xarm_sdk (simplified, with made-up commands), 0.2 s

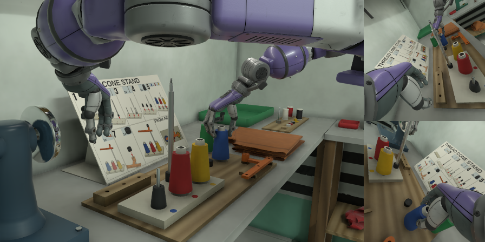R 509 -170 103, 0 -1 -100, 77 64 -1, 35, tips 15 21 125, 24 70 126, 6 72 126, -10 40 62. L 576 273 182, 0 0 -100, -42 91 0, 35, tips 15 -22 124, 24 -72 125, 6 -72 125, -10 -40 66. Base. Camera 41 734 360, 55 -81 -21, -82 -57 1
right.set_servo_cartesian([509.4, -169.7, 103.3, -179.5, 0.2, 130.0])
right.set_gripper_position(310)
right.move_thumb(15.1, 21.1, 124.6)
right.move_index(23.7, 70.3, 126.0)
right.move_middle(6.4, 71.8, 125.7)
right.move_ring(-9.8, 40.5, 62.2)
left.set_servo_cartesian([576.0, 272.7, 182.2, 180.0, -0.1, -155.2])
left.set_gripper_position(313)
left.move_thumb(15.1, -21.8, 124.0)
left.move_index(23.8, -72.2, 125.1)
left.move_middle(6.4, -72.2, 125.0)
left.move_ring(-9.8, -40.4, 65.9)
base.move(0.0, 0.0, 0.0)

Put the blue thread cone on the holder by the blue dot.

right.set_servo_cartesian([506.7, -156.1, 131.5, -179.6, 0.2, 130.0])
right.set_gripper_position(176)
right.move_thumb(16.2, 32.2, 122.7)
right.move_index(23.0, 63.6, 124.8)
right.move_middle(6.4, 66.2, 123.5)
right.move_ring(-9.8, 40.4, 60.1)
left.set_servo_cartesian([576.1, 273.0, 182.1, 180.0, -0.1, -155.2])
left.move_thumb(15.0, -21.8, 123.9)
left.move_index(23.8, -72.3, 125.0)
left.move_middle(6.3, -72.2, 124.9)
left.move_ring(-9.8, -40.4, 66.7)
base.move(-0.1, 0.0, 0.0)
